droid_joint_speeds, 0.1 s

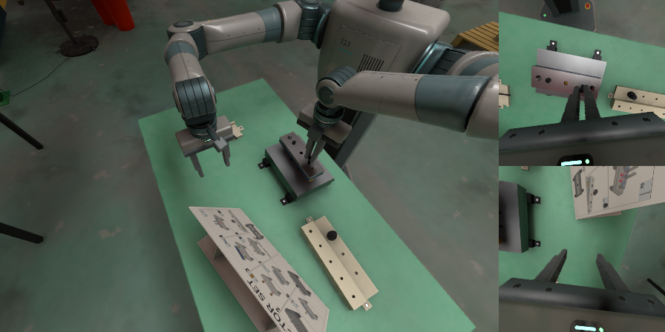R joints 92 27 -80 88 -89 101 -7, 658 -130 183, 0 0 -100, 93 -36 0, 72. L joints 121 22 -112 129 -72 66 96, 422 60 168, -1 0 -100, 3 100 0, 10. Torso joints 692. Base. Camera 843 190 741, -39 -37 -84, -67 74 -1

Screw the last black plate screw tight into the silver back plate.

[0.00, 0.00, 0.00, 0.00, 0.00, 0.00, 0.00, 0.44, -0.01, 0.02, -0.01, -0.02, 0.00, 0.01, -0.03, 1.00, 0.000, 0.000, 0.000, 0.00]
